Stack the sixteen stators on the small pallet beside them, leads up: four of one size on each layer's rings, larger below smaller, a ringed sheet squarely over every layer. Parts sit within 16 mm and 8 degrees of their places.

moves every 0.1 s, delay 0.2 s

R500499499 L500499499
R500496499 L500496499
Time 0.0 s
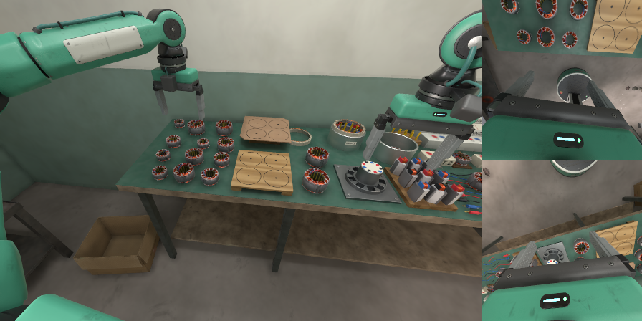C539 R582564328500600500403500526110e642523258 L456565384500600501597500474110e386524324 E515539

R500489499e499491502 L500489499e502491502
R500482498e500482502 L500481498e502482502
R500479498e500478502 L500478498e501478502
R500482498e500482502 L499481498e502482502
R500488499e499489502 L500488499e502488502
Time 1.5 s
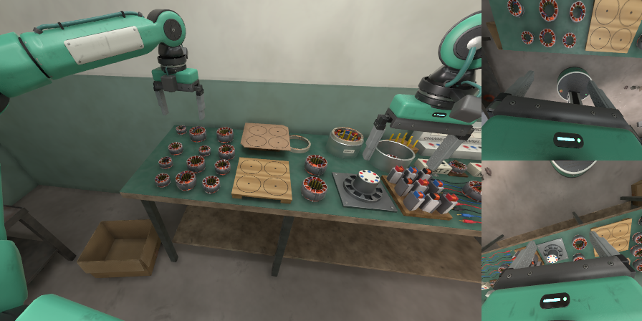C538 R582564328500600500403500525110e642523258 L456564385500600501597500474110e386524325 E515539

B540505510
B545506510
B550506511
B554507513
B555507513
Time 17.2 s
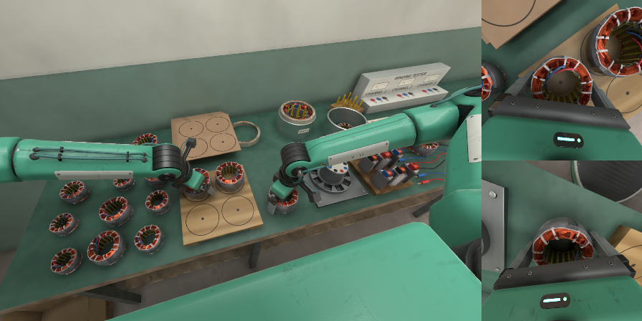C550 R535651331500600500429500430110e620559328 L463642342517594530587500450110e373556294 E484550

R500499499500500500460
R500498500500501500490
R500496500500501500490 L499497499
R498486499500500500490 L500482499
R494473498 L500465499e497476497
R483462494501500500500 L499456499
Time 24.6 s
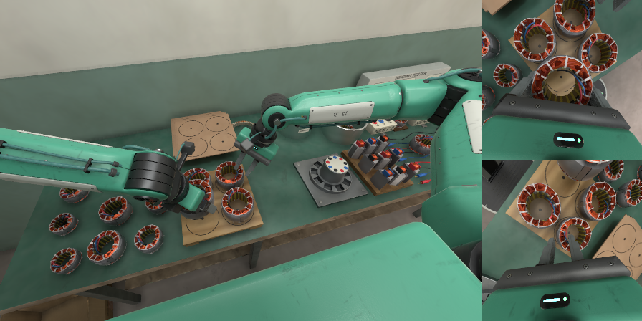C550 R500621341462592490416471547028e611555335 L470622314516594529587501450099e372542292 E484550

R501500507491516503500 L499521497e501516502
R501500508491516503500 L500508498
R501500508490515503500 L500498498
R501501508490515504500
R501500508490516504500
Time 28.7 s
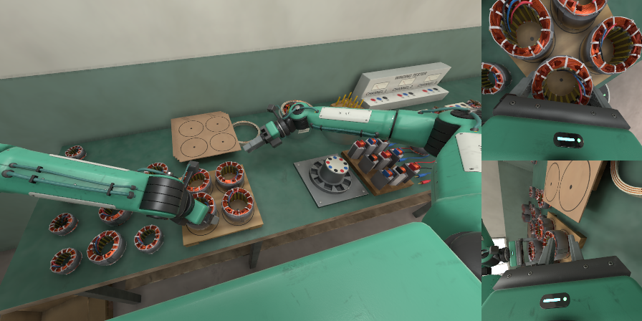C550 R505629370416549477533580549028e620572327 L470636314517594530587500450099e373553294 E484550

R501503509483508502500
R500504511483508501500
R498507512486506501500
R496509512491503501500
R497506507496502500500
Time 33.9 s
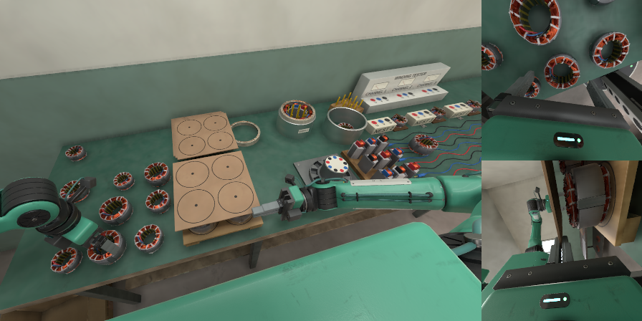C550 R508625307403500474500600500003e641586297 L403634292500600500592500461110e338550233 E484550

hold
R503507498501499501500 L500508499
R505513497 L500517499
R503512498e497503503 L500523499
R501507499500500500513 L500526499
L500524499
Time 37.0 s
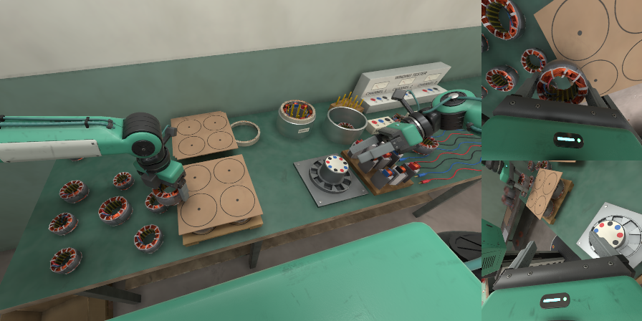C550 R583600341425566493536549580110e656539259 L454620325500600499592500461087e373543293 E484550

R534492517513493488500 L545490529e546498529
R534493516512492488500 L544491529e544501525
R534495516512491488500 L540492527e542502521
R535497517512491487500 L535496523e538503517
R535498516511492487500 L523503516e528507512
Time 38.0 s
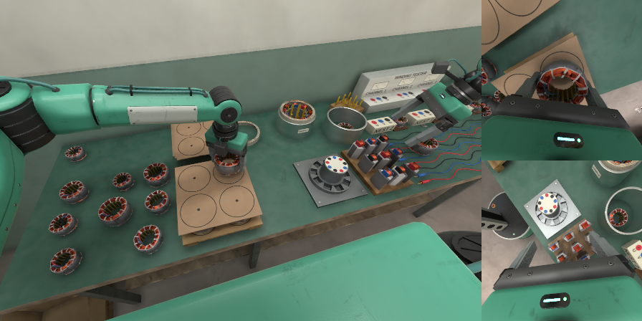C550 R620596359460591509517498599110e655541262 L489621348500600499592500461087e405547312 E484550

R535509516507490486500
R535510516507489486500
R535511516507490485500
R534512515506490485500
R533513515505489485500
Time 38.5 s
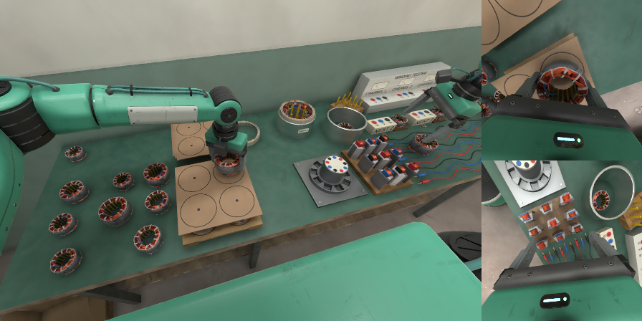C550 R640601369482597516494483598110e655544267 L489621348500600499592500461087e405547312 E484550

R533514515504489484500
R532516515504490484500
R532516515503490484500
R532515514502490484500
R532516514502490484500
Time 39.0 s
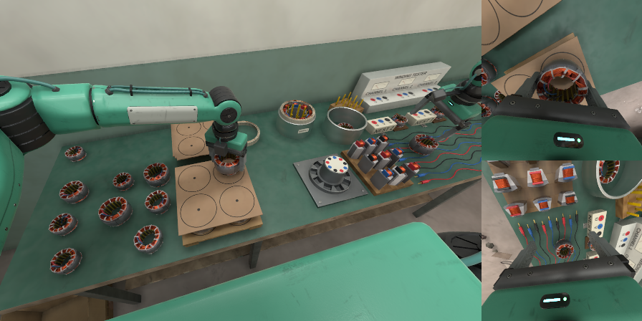C550 R661610379509597524467480592110e654549273 L489621348500600499592500461087e405547311 E484550

R533516514501490484500
R534517515500490484500
R536519518500491485500
R538522519500492486500
R535522516500495491500
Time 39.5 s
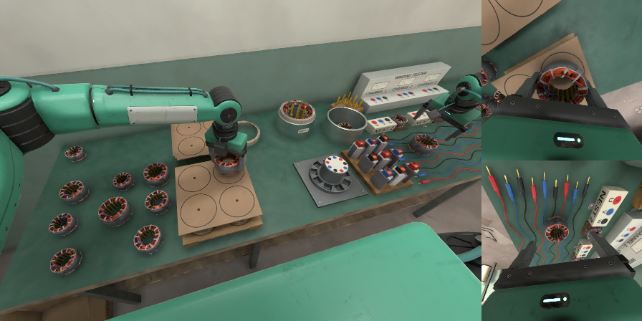C550 R680620388531591528445493583110e652557281 L489621348500600499592500461087e405547311 E484550

R527520512501498495500
R515519507
R505518502
R501510499 L499496498
R500502498500500500500
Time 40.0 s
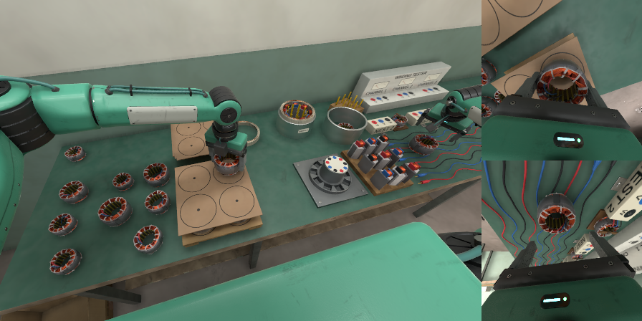C550 R695632395540587530439500579110e648567289 L489621348500600499592500461087e405547311 E484550

hold
hold
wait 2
R498497498
hold
hold
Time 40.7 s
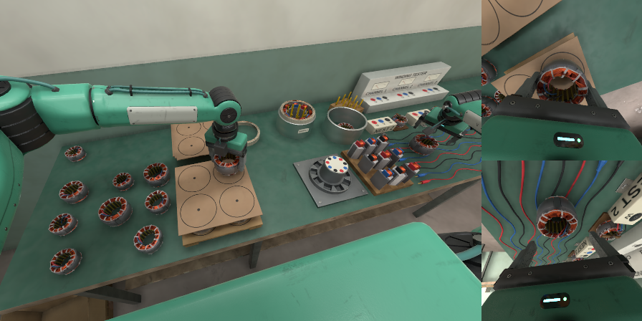C550 R695634395540587530439500579110e648567290 L489621348500600499592500461087e405547311 E484550

R499498498
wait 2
L500502497
L500508496501500500500
L500509496
L500505498
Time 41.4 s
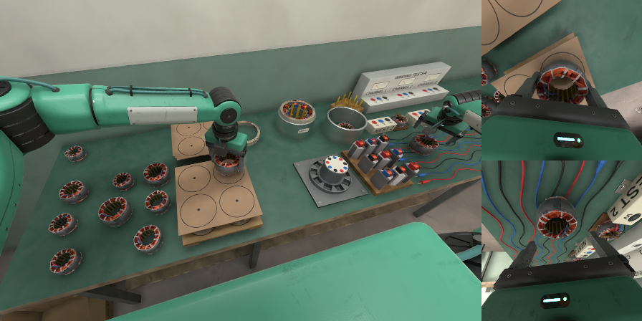C550 R695634395540587530439500579110e648567290 L489623347500600500592500461087e405548312 E484550

L499502499
L499502499500499500517
hold
hold
hold
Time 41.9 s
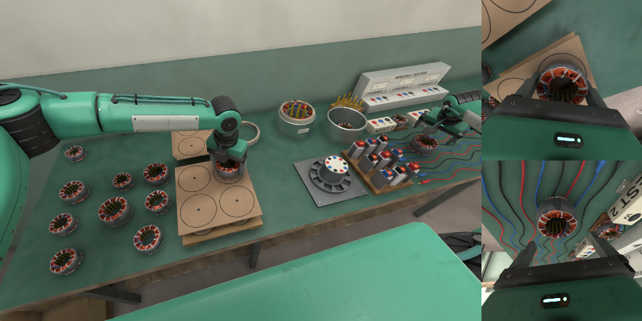C550 R695634395540587530439500579110e648567290 L489627347500600500593500462101e405550312 E484550

L499497499
L499482498
L499466498e500480498
L498457499
L495458499
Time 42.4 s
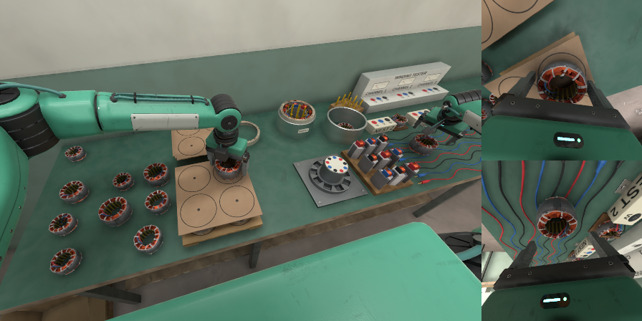C550 R695634395540587530439500579110e648567290 L489624347500600500593500462104e405549312 E484550

L485469501500501500500
L472482503500501500506
L459495504500502499500e470499487
L449505505500503500500e465503484
L446510505500503500500e466506483
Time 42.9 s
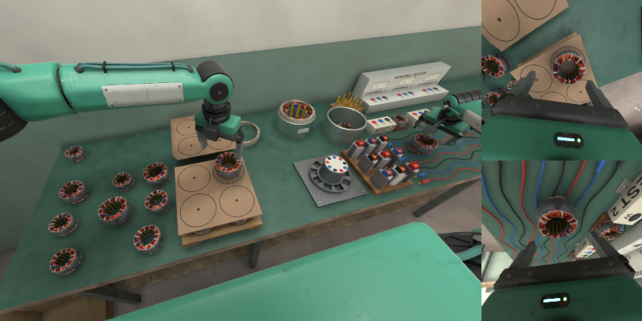C550 R695634395540587530439500579110e648567290 L480606348500600500592500461110e395539306 E484550

L447511505500503500500
L448510505500503500500
L448510505500503500500
L447511505500503500500e474508481
L447512505500503500500e476507481
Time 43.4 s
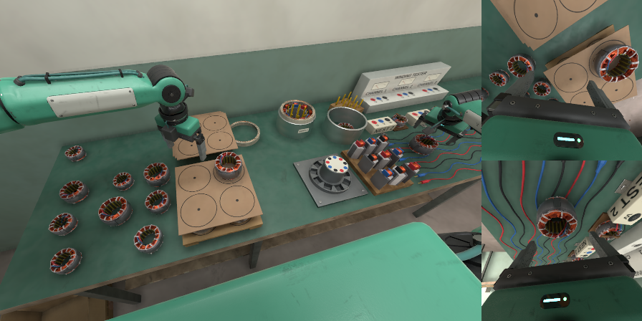C550 R695634395540587530439500579110e648567290 L452611352501600500590500456110e376543295 E484550

L449515505500503501500e479508482
L453520505500503501500
L466528503
L479534502
L491533500
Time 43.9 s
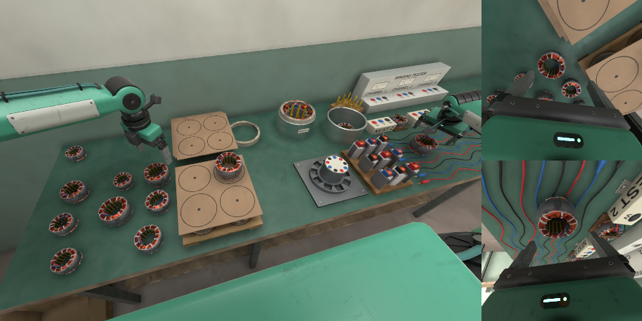C550 R695634395540587530439500579110e648568290 L427619355500600500587500451110e366547287 E484550

L497526499
L500514498e502505502
hold
hold
hold
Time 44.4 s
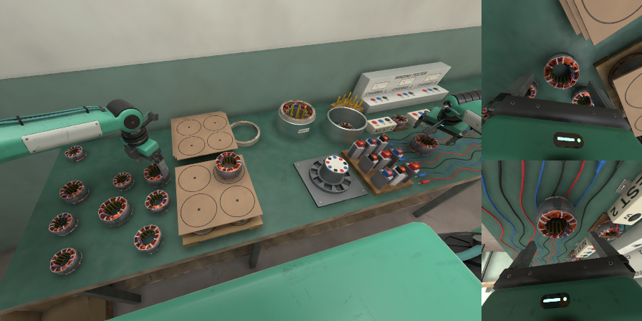C550 R695634395540587530439500579110e648568290 L421634356500600500587500451110e364555286 E484550

L499508500500501500500
L499517500
L500523499
L500525499
L499524499
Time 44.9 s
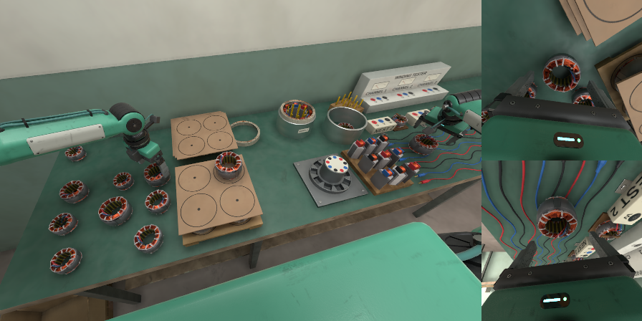C550 R695634395540587530439500579110e648568290 L421639356500600500586500450110e365558287 E484550

L499519499e503509502
L500511498e504504504
Re498500502 L500506499
hold
hold
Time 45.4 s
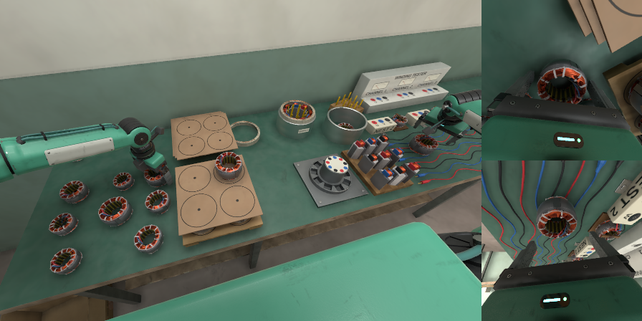C550 R695633395540587530439500579110e648567290 L421649356500600500586500450110e366562288 E484550

hold
L499499499500500499460
L499499499500500499460
L499499498500500500460
L499499499501500500490
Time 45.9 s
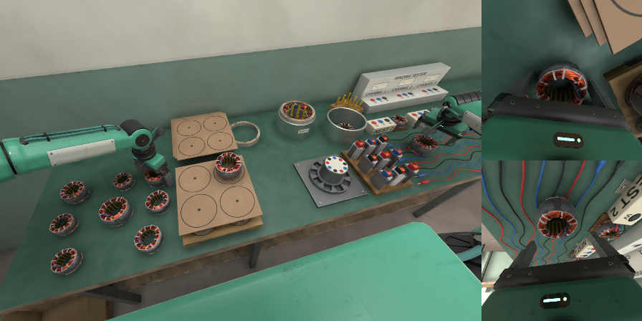C550 R695634395540587530439500579110e648568290 L421651357500600500586500450100e367562288 E484550

L499497499501500500490
L499484499500500500490
L500468499
L502451499
L505441497
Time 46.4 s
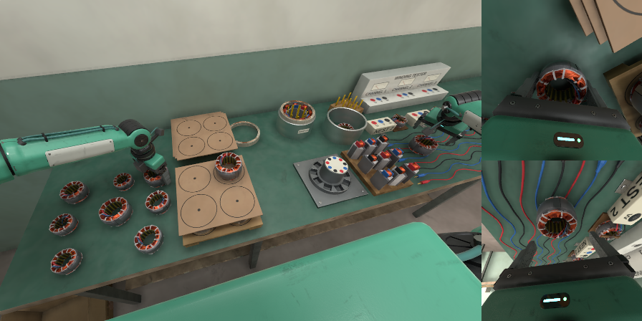C550 R695634395540587530439500579110e648568290 L421649356501600500586499450087e366562287 E484550

L514443494
L526451490e507477506
L537465485e513480511
L545476482e516486514
L548485480e519493517
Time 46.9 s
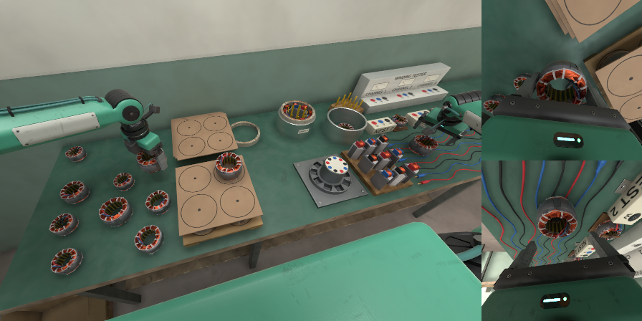C550 R695634395540587530439500579110e649568290 L430622353501600500587499450087e367548288 E484550

L548489480e522495519
L545494481e523498519
L539498483e522499517
L527505488e517502513
L515510493e513506510
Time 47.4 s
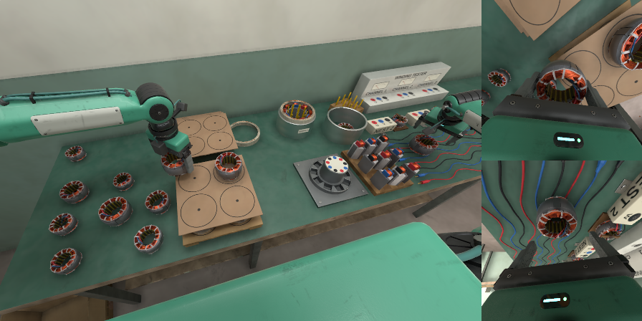C550 R695634395540587530439500579110e648567290 L455617343501600500586499450087e377545297 E484550

L505506496
hold
L499496498
hold
L500497499
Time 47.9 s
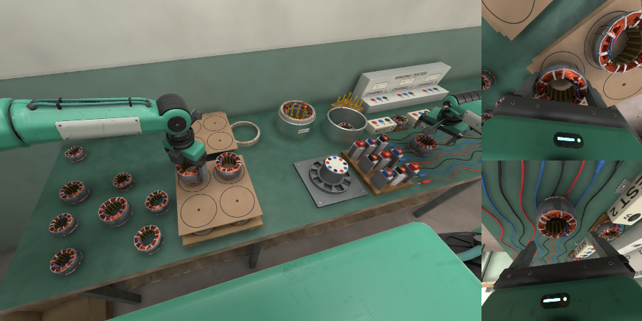C550 R695634395540587530439500579110e648567290 L461621340501600500586499450087e380547298 E484550

L501503498501500501500
L501508497
L500508497500500501500
L499506498
L499502498
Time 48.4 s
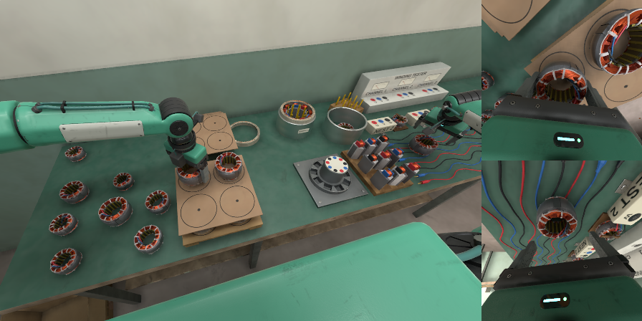C550 R695634395540587530439500579110e648567290 L462624340500600501586500450087e380548299 E484550

L500502498500500500516
hold
hold
hold
L499497499
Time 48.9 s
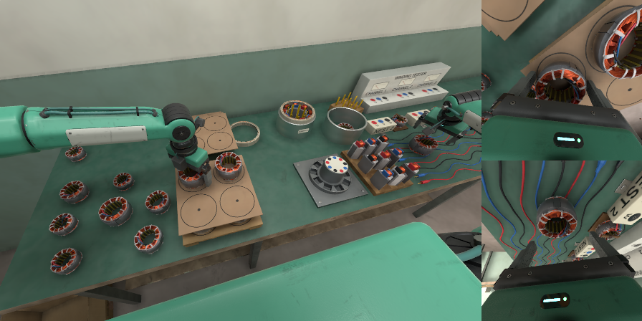C550 R695634395540587530439500579110e648567290 L462627340500600500586501450103e381550300 E484550

L499483499
L499468499e500482498
L499461499e500478497
L497460498e497481495
L490469496e493485492
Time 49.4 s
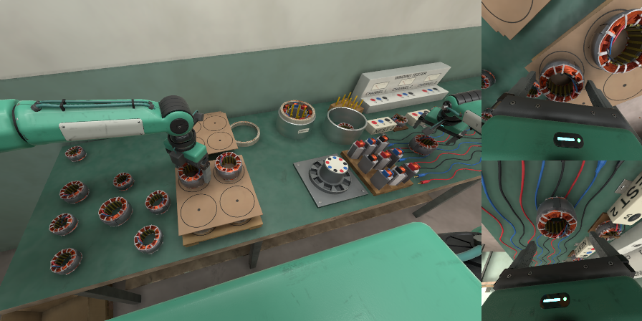C550 R695634395540587530439500579110e648567290 L462618340499600500586501450103e380543299 E484550

L481481493500500500506
L469497489500499500500
L460508486500498500500
L455515484500497500500
L455517484500497500500e469509470
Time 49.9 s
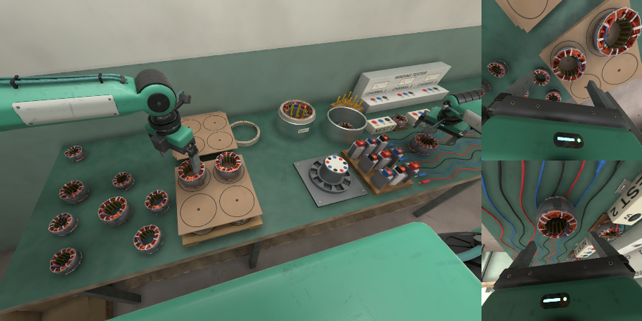C550 R695634395540587530439500579110e648567290 L454607338499600500587501450109e373539292 E484550

L455517485500497500500e473508470
L455517485500497500500e474509468
L455518484500497500500e475510466
L455518484500497500500
L454518484500497500500
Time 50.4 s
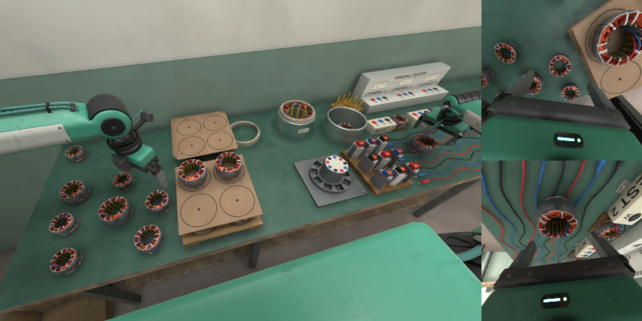C550 R695634395540587530439500579110e648567290 L429616330500600500589500455109e356544275 E484550

L455517485500496500500
L459517485
L464519487500498501500e488506473
L475520491
L487518495
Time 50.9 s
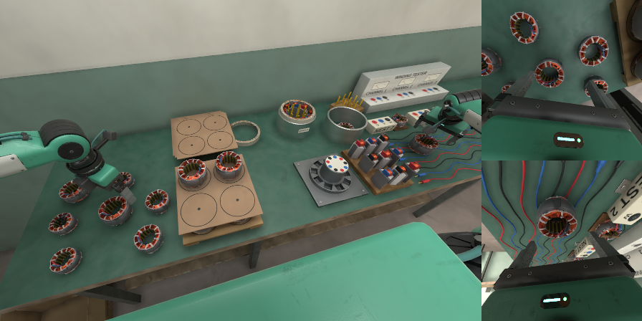C550 R695633395540587530439500579110e649567290 L405626322500600500592500460109e344550255 E484550

L495512498
L498503499
hold
hold
L499508499500500499500
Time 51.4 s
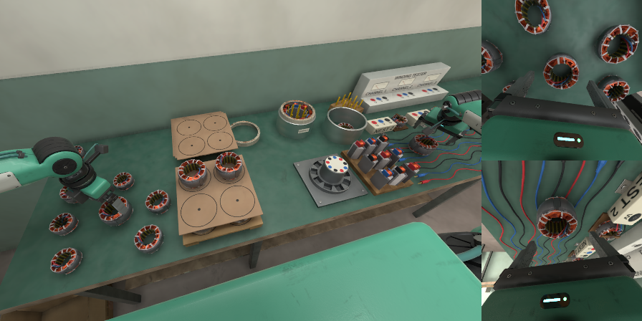C550 R695634395540587530439500579110e648568291 L398634320499600500592501461109e342553250 E484550

L499517499
R499498499 L499523499
L499525499
L500524498
L500519498e502505506
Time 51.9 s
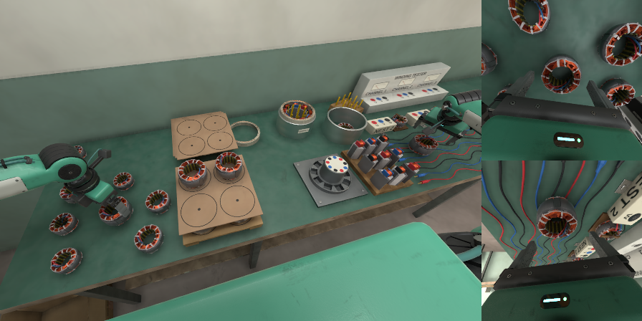C550 R695634395540587530439500579110e648568291 L398642320500600500592500461109e343557252 E484550

L499513499
L499506500
hold
hold
L500499498500500500460
